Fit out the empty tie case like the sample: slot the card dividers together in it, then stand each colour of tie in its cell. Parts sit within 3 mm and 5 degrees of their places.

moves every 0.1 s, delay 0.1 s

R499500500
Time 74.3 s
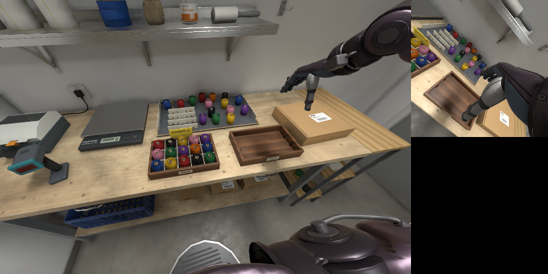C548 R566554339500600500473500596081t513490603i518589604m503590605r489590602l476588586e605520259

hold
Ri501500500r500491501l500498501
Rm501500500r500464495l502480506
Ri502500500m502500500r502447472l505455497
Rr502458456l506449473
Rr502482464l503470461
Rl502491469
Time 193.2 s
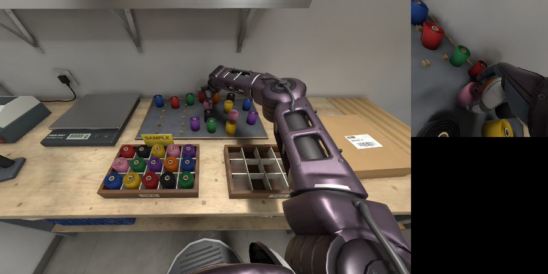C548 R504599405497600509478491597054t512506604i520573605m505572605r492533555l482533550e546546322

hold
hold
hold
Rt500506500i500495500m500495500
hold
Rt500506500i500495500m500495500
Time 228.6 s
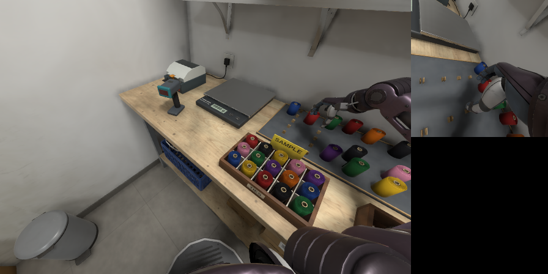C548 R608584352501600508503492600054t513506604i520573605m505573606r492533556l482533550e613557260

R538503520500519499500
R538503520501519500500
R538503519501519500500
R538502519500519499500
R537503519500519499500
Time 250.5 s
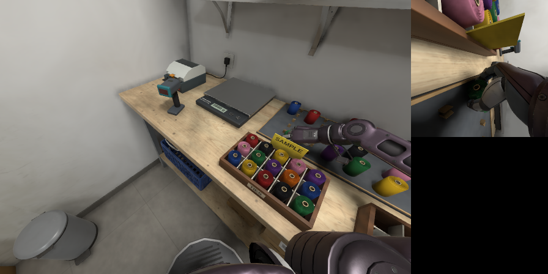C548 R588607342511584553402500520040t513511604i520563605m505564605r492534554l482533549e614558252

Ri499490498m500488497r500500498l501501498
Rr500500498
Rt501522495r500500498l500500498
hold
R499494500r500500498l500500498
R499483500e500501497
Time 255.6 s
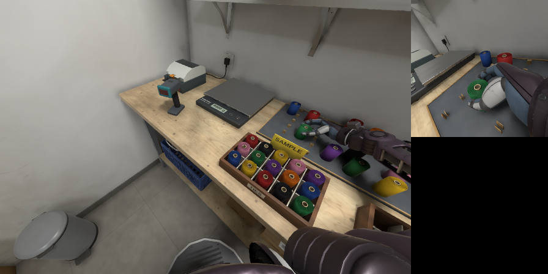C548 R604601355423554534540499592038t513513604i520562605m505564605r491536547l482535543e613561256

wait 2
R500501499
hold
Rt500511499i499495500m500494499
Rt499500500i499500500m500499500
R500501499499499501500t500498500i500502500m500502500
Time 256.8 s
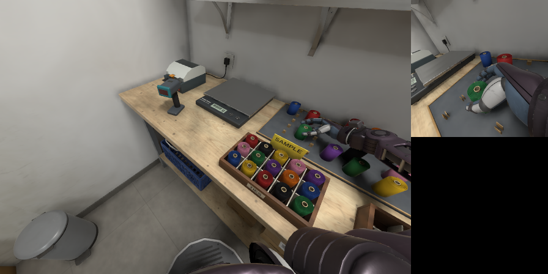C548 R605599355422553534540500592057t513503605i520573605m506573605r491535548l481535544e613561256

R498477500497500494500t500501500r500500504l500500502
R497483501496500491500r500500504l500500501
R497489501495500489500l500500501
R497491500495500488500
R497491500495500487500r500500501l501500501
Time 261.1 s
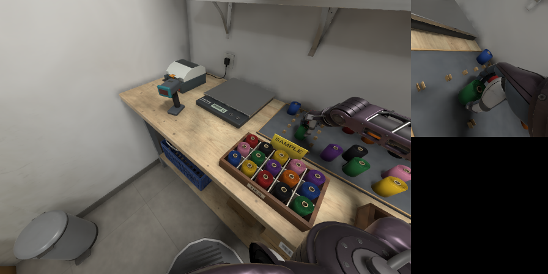C548 R605600354503600508528491595053t513506605i520572605m505572605r492534555l482532550e612551262

Ri500495500m500495500
Rt500504500i500495500m500495500
Rt500504500i500495500m500495500
Rt500501500i500499500m500499500
Rt500507499i500498499m500498499
Rt501513498i499496499m500495498r500500498l501501498
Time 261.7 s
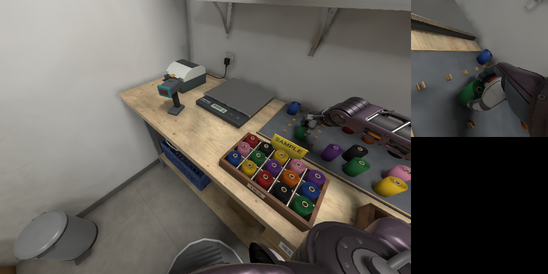C548 R605599354503600508528491595043t513510605i520565605m505565606r492534555l482532550e612551262

Rt501516498i499493499m500493498
Rt501514498r500500497l501501498
Rt501515497i499491499m500491498l501500498
Rr500500498
R499498500r500500498l500500498
R499491500
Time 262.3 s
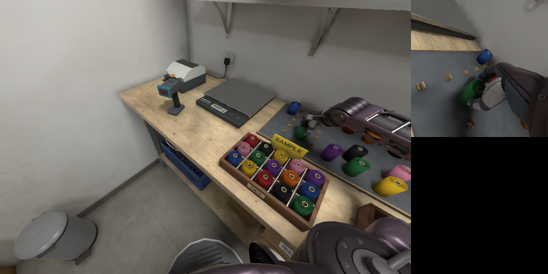C548 R604600354503600508528491595040t513512604i520565605m505565605r492534552l483533547e612551262

R499481500m500493498r500500498l500500498
R499471499
R498464499t500516498r500501498l500501498
R498462500
R499463500
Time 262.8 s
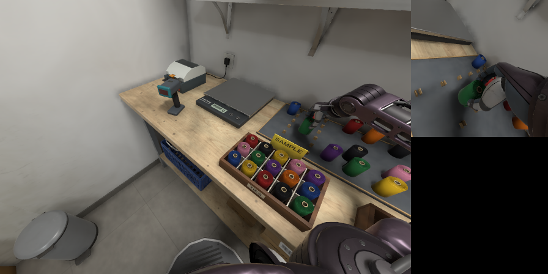C548 R604588354503600508529491595040t513512604i520564605m505565605r492534549l482534544e612550262

R499470500
R499478500i500493499r500501499l500501499
R499488500
hold
hold
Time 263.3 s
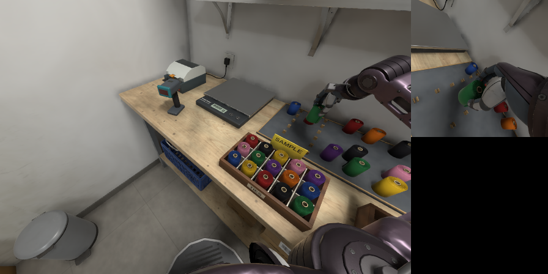C548 R604574354503600508528492596040t513512604i520564605m505565605r492535548l482535543e612550264

hold
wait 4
B500500498
B499500492
B499501482
B498501472
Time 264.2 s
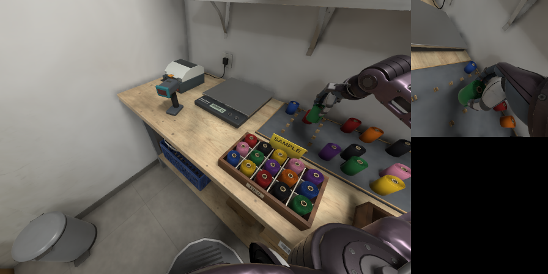C548 R605575354503600508528492595040t512512604i520564605m505565605r492535547l482535542e612550265

R499499499 B498501463
B497501455
B497502447
B496502440
B496502435
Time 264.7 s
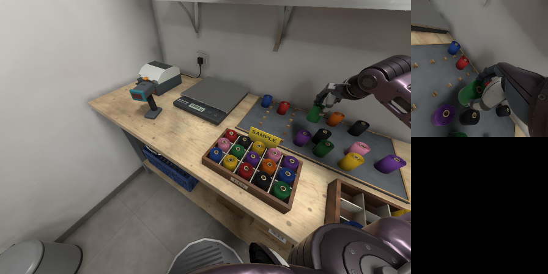C548 R605575354503600508528492595040t512512604i520564605m505565605r492535547l482535542e611550267

B496502430
B496503425
Rt502516498i498492499r499501499 B495503423
B495503421
B495503419
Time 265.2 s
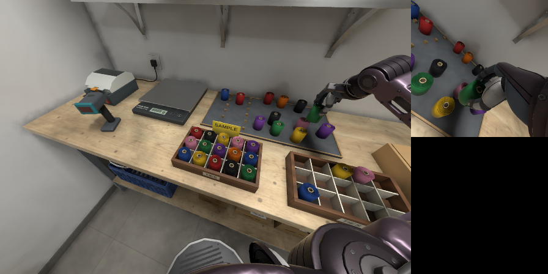C548 R605575354503600508528492595040t513512605i520564605m505565605r491536547l482535542e610550268

B495503419
B496502422
B496502424
B496502427
B496502433
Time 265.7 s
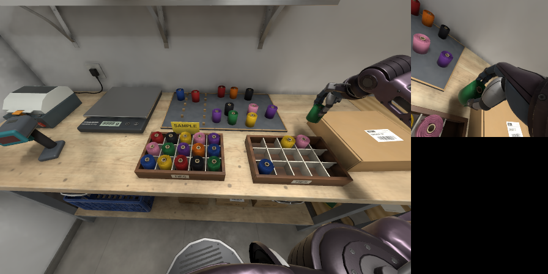C548 R605575354503600508528491595040t513512605i519565605m505565605r491536547l482535542e610550268

B496502439
Rt500516497m501493499 B496502444
B497502452
B498501460
B498501469
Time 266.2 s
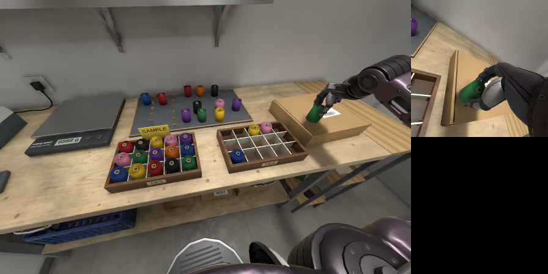C548 R604574354503600508528491595040t513512604i520565605m505565605r491536547l482535542e611550266

B499501478
B499501488
hold
hold
hold
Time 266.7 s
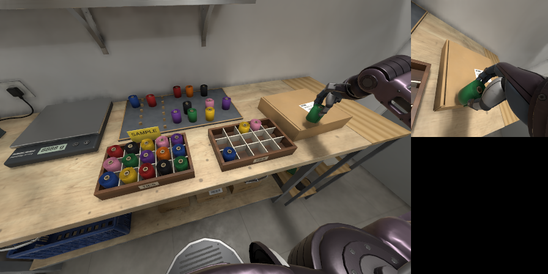C548 R605574354503600508528491595040t513512604i520565605m505565605r491536547l482535542e612550264

hold
hold
R489500498500497500500
R478500496500493500500
R466501493500489500500
R457502491500487500500
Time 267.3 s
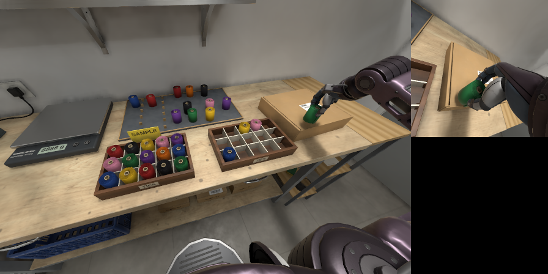C548 R600575354502600508524491597040t513512604i520565605m505565605r491536547l482535542e612550264

R452502491500485500500
R450502491500484500500
R450503491500484500500
R450503490500484501500
R450502490499484501500
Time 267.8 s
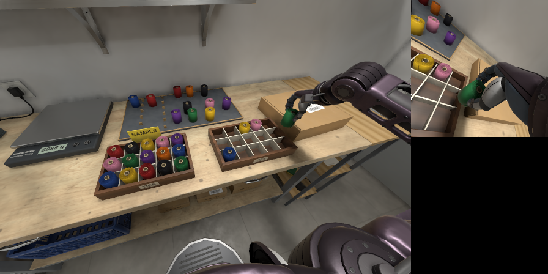C548 R576576349501600509497491600040t513512604i520565605m505565605r491536547l482535542e611550266

R450502491499484500500
R450502491500484500500
R450502491500484501500
R451503491500484501500
R455504491500485500500
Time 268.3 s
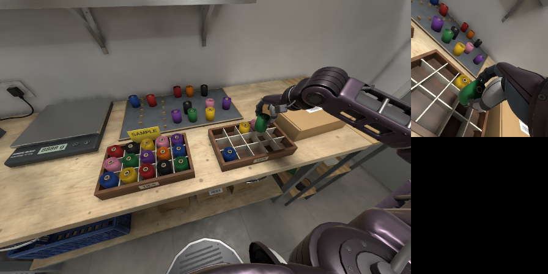C548 R549578344497600508467491594040t513512604i520565605m505565605r491536547l482535542e608552276

R464505493500488500500
R474506495500492500500
R486507497500496500500
R496507498e502498499
R500505499500500501500
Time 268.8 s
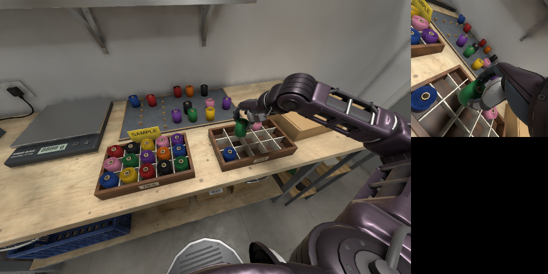C548 R532581341496600508450492586040t513512604i520565605m505565605r491536547l482535542e603555286

R499503499
hold
R499500500
hold
hold
R499507499
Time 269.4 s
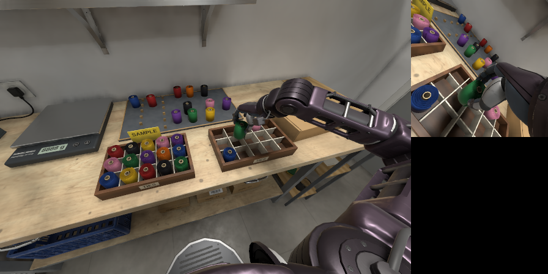C548 R532583341495600508450491586040t513512604i520565605m505565605r491536547l482535542e604554285

R499516499500500499500
R499523499
R499526499
R499524499
R499520499
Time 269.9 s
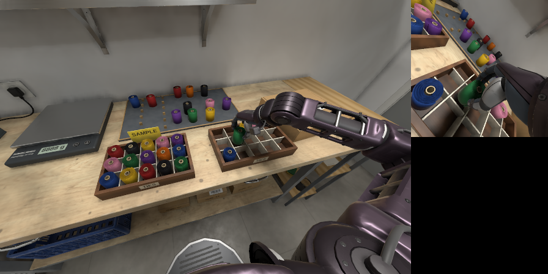C548 R532592341496600507450492586040t513512604i520565605m505565605r491536547l482535542e604556284

R499515499t500516497i500492499m500492498
R499509499
R499505500
R499503500
R499502499
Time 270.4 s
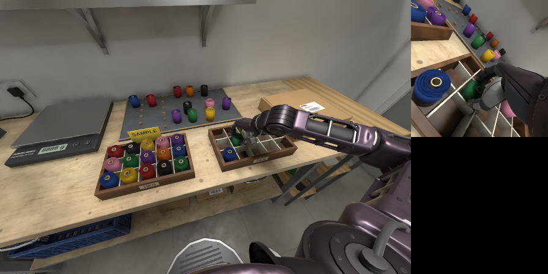C548 R532600341496600508450492586040t512512604i521565605m505565605r491536547l482535542e604558284

hold
hold
hold
R499500500500499500500t501508499i499496499m500496499
Rt501500500i500499500m500499500
R499499499t500498500i500502500m500502500
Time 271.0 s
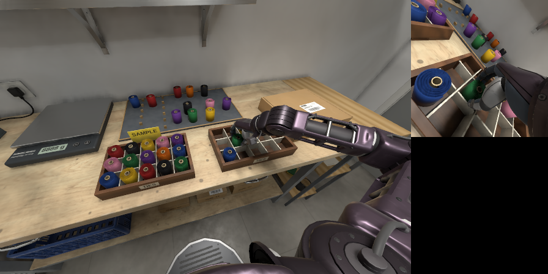C548 R532600341496600508449491586041t512512604i520565605m505566605r491536547l482535542e604558283

R499497499t500496500i500504500m500504500
R499489499t500494500i500507500m500507500r500500501l500500501
R499479502t500496500r501497503l500498504
R494473512500501500500m500503500r500498505l500499503
R489472524i499501500r500499503l501499504
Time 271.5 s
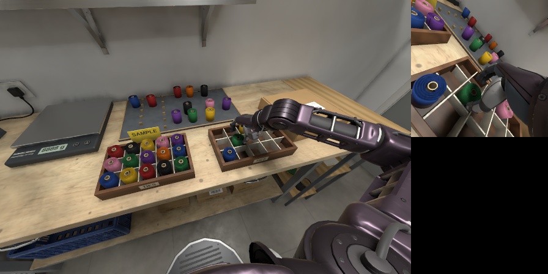C548 R532594342496600508449491586054t512506604i521572605m505573605r492534549l481534545e604557284

R484481537500501500500r500500502l500500503e478500531
R480492546t500501500r500501503e472502535
R479499549501501500500e468504535
R479501549r500500502l501500501e467504532
R479500550501501500500
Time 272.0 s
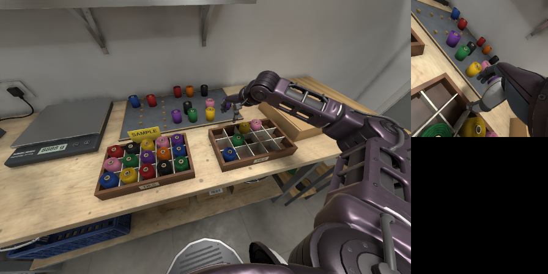C548 R523587364496600507451492587054t512506604i520573605m505573605r491535554l481534548e592558300

R479500550r500500501
R479500550501502500500r500500501l500499501
R479500550
R480500549
R481501547
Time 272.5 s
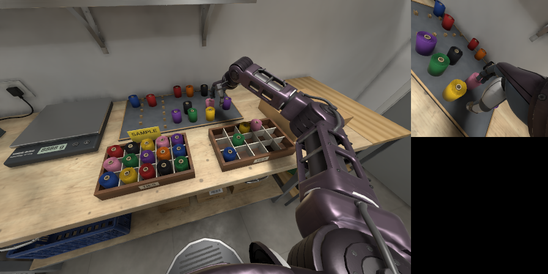C548 R512587391496600506452492588054t512506604i520573605m505573605r492534555l482533550e569558315

R485503537502501500500
R489505526502502499500
R495507513
R499508503
R500506500501500500500
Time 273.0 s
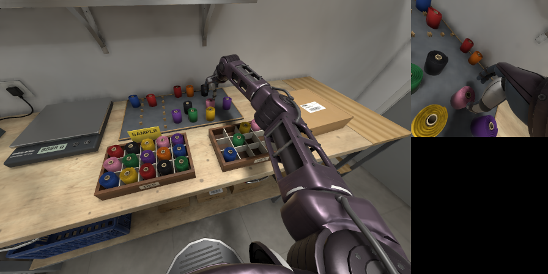C548 R507589406496600507454492588054t512506604i520573605m505573605r492534555l482533550e547556322

R500504499
hold
hold
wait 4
R500499498
hold
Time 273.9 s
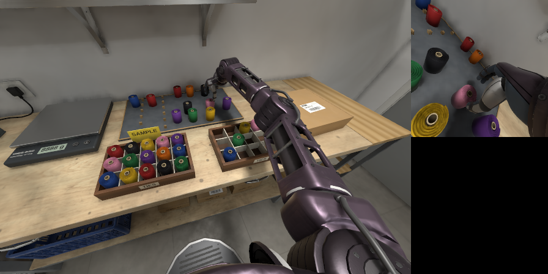C548 R507591406496600508453491588054t512506604i520573605m505573605r492534555l482533550e547557322

hold
R499499498
hold
R499503498
R498511499
R498517499
R498518499
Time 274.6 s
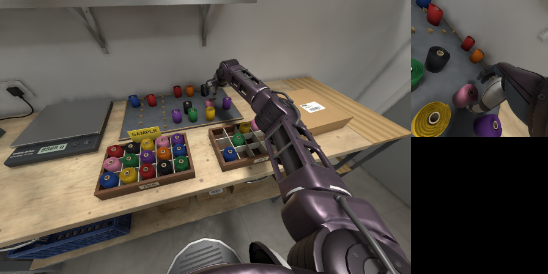C548 R506593406496600508454491588054t512506604i520573605m505573605r492534555l482533550e547559322

R499513498
R500505498
hold
R499499499
hold
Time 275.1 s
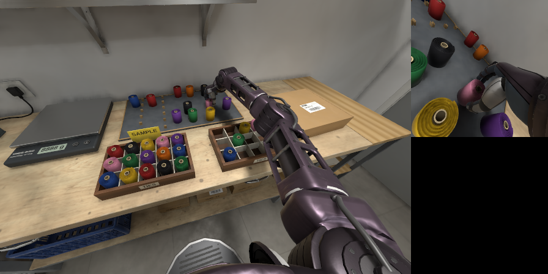C548 R506599406496600508454491588054t512506604i520573605m505573605r492534555l482533550e547562321

hold
Rt500506500i500495500m500495500
hold
Rt500505500i500495500m500495500
Rt500504500i500495500m500495500
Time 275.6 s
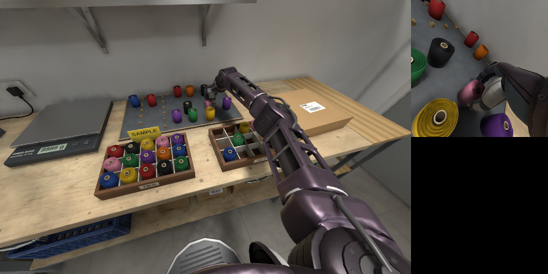C548 R506599406496600508454491588045t512511604i520568605m505568606r492534555l482533550e547562321

Rt500499500i500495500m500495500
Rt501500500i500499500m500499500
Rt501507500i500499500m500498499
Rt501515498i500497499m500496498r500500498l501500498
Rt501517497i499494499m500494498
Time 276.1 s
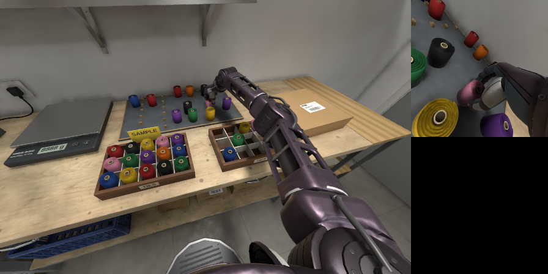C548 R506599406496600508454491588042t513512605i520566605m505566605r492534555l482533550e547562322

Ri499493499m500493498r500500498
Ri499491499m500491498r500500498l501500498
Rt500514498r500500498
Rr500500498l500500498
hold
R500493498t500516497r500500498l500500498
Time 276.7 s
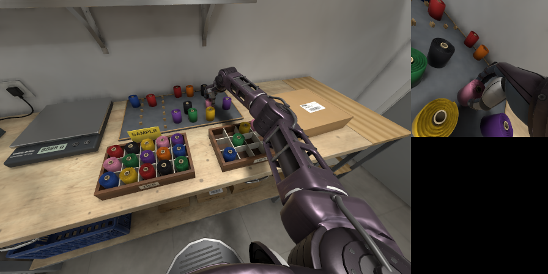C548 R506599406496600508453491588040t513513604i520565605m505565605r492534551l482533546e547562321

R500483499
R499472499
R498462498r500501498l500501499e499477501
R500460490500498500500
R504466476500495500500
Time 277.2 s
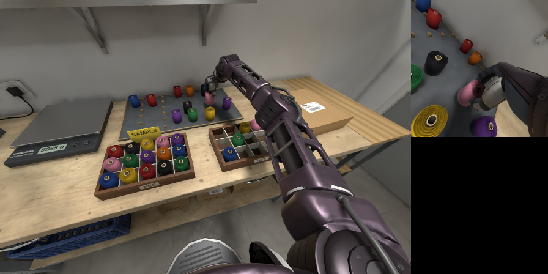C548 R506586405496600508453491588040t512513604i520565605m505565605r492534549l482534544e547556322

R507478463500492500500
R509489453500489500500
R509496447499487500500
R509499445499487500500
R509500446499487500500
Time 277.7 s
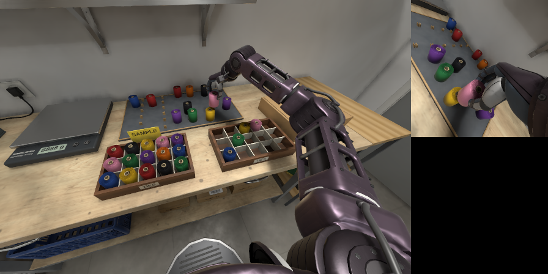C548 R510578383495600507438491578040t512513604i520565605m505565605r492535548l482534544e568555316

R509501446499487500500e538500477
R508500446499487501500e536499475
R509500445499487501500t502516498m500493499r500501499l500501499
R509499447499488500500
R508500448499488500500
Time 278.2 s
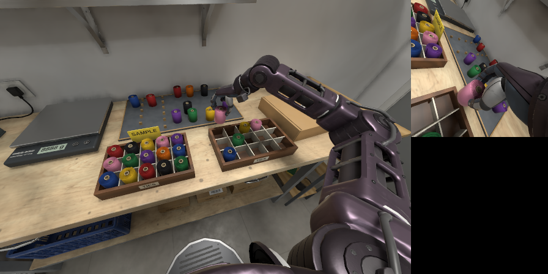C548 R515578355493600506422491562040t512513604i520565605m505565605r492535548l482535543e588556304

R507502455499489500500
R505504466499491500500
R502506479499494500500
R500508490
R499507498
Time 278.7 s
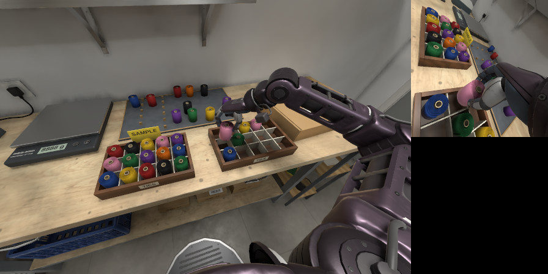C548 R518580337492600504414491549040t513513605i520565605m505565605r492536547l482535543e598556293

R499505500
hold
hold
R499500499
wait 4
R499499500
hold
hold
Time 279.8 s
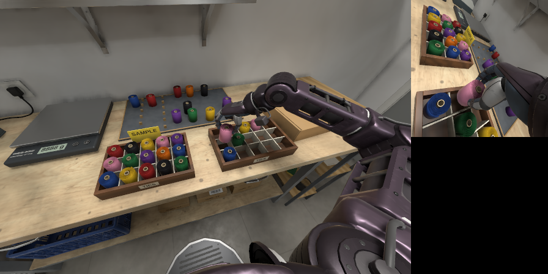C548 R518582337492600504413491549040t513513605i520565605m505565605r492536547l482535543e598557292

hold
R499507499501500500500
R499516500501501499500
R499523500
R499526499
R500525499
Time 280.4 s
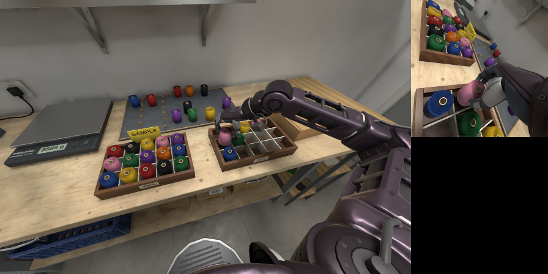C548 R518588337493600505414492550040t513513605i520565605m505565605r492536547l482535543e599558292

R500520499501500500500
R499514499
R498509499
R499506499
R499503500
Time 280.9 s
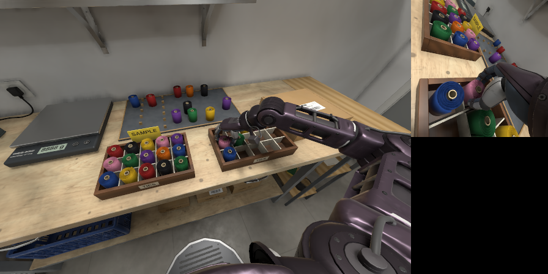C548 R518598337493600505414491550040t513513605i520565605m505565605r492536547l482535543e599561291

R499501500
hold
hold
R499501499500499500500t500508499i499496500m500496499
Rt501500500i500499500m500499500
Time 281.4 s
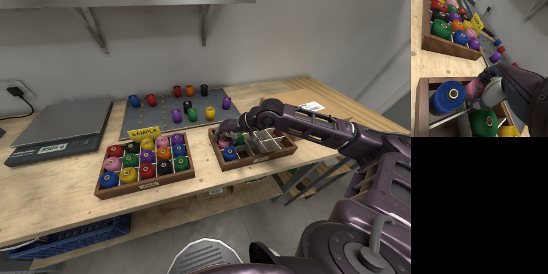C548 R518599337493600505414491550040t513513605i520566605m505565605r492536547l482535543e599561291

R499500500t500498500i500502500m500502500
R500497500t500496500i500504500m500504500
R500490499t500494500i500507500m500507500r500500501l500500501
R499482501500501500500m500505500r500498503l501498502
R496475508t500497500i500502500r500499505l500498504
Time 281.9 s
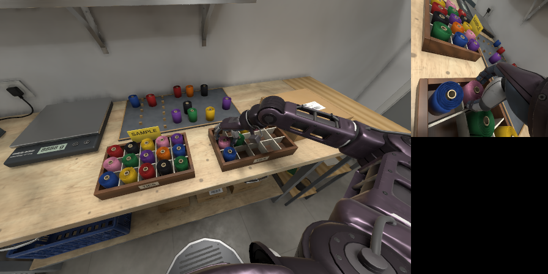C548 R519596337493600505413491549052t513507605i520572605m505571605r492535548l482535543e599561291

R493472517500502500500r500499503l500499503e490492514
R491480531500503500500r500500502
R488490542500504500500t500501500r500500502l500500501
R487497546500505500500l500500501
R487499547500505500500r500500502l500500501
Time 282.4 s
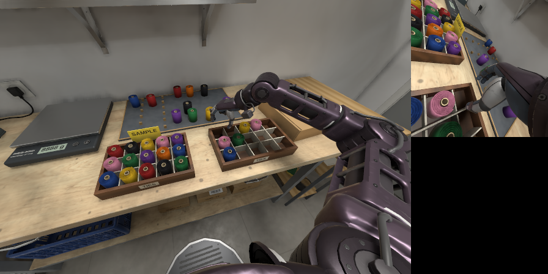C548 R514587352493600505416491554054t513506605i520573605m505573605r492534553l482533547e592559300

R487500547500505500500l500500501
R487500546500505500500r500500502l501500503
R487501545501505500500
R488502542501505500500
R491504533501504500500
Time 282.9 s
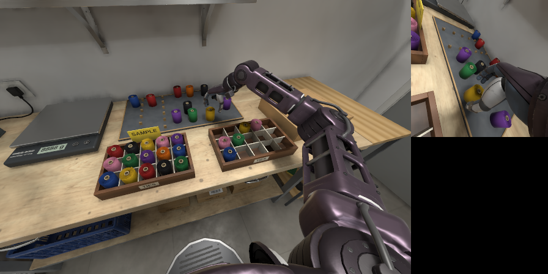C548 R508587377493600504421492561054t513506605i520573605m505573605r492534555l482533550e574560313

R494505523
R497506511
R499507503501501499500e499499500
R499506499
R499503499
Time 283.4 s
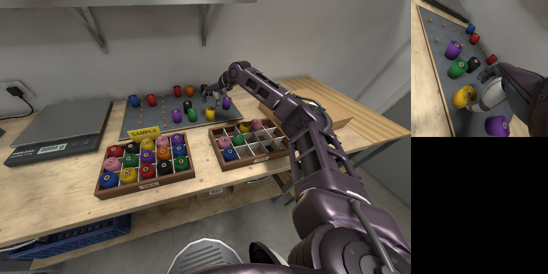C548 R506590386494600505423492564054t513506605i520573605m505573605r492534555l482533550e565560317

hold
hold
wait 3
R499508498501500501500
R499516498
R499518499
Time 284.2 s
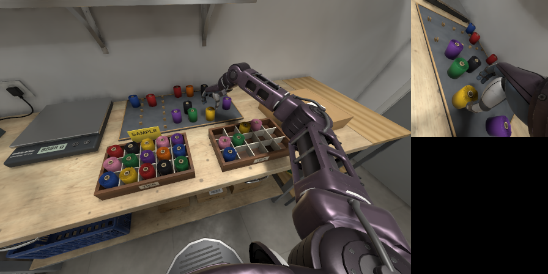C548 R506593386493600506423491563054t513506605i520573605m505573605r492534555l482533550e566561317

R499517499
R499510499
hold
hold
hold
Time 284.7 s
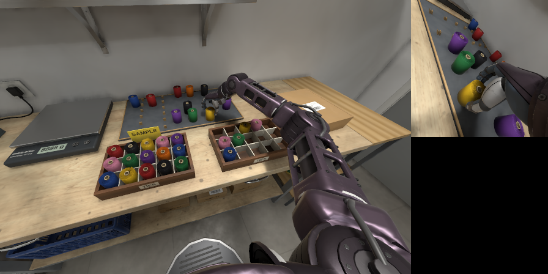C548 R506599386493600506423491564054t513506605i520573605m505573605r492534555l482533550e566565316

hold
hold
R500499498
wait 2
R499499499
hold
Rt500504500i500495500m500495500
hold
Rt500504500i500495500m500495500
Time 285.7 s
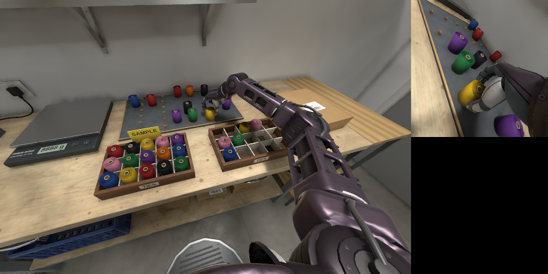C548 R506599386493600506423491564049t513508605i520570605m505570606r492534555l482533550e566565316

Rt500504500i500495500m500495500
Rt500504500i500495500m500495500
Rt500499500i500495500m500499500
Rt500504499i500499499m500498499
Rt500510499i499497500m500496499r500500498l500500498
Rt501517498i499495499m500493498
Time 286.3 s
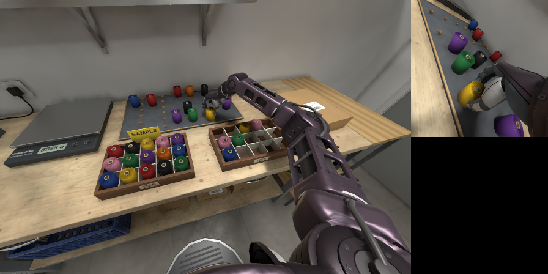C548 R506599386493600506423491564043t513510605i520564605m505565605r492534555l482533550e566565316

Ri499493499r500500497l500500498
Rt501516498i499491499m500491498l501500498
Rr500500498
Rr500500498l500500498
Rt501516497r500500498l500500498
R499494499
